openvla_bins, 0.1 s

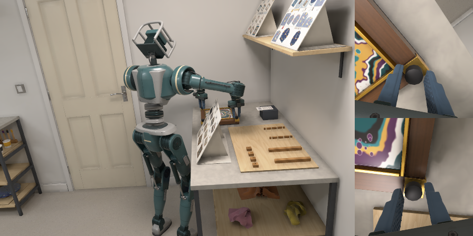R 436 -16 2054, 11 94 33, 95 -19 23, 31. L 210 -95 2360, 11 94 33, -56 -22 80, 31. Base. Camera 770, -11 -94 -33

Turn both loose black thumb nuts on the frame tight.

129 128 128 123 85 113 72 128 128 128 123 85 113 73 128 128 128
